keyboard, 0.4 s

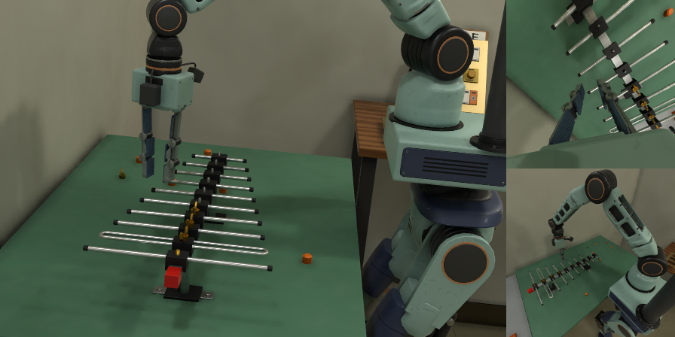R -137 494 1384, -1 100 -1, 90 0 -43, 32. Base. Camera 658, 3 33 94, 100 -8 0

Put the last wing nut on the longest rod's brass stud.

> a34 f24 w105 i1 q8
